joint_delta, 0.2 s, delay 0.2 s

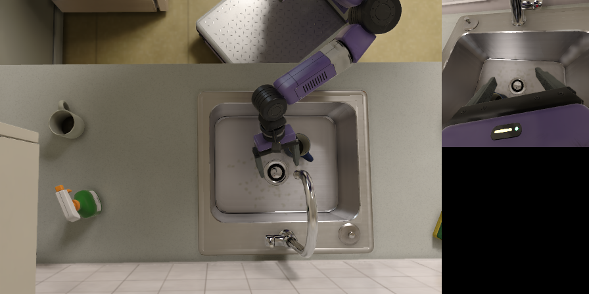R joints -108 77 104 111 -33 -75 97, 630 521 933, 23 60 -77, 93 -36 0, 100. Torso joints 468. Camera 808 434 2159, -7 -6 -100, -77 64 1

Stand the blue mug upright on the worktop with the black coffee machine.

R382499557543476559549500
